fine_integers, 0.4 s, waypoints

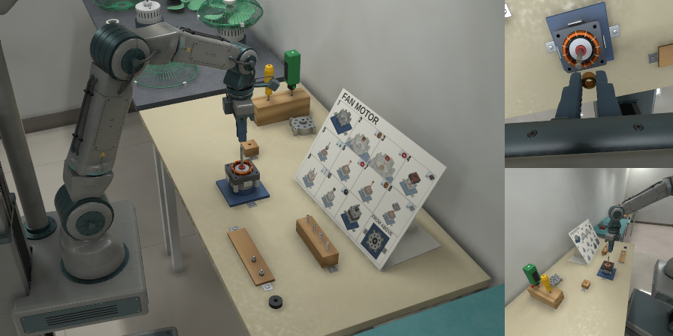R 475 205 198, 0 -1 -100, 0 -100 1, 15. Base. Camera 184 -1167 1112, 18 79 -59, 97 -23 -1
47550,20495,19785,31342,-28,38,1472,0,0,0

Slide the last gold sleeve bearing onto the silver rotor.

47821,21743,19429,31372,-32,64,0,0,0,-1
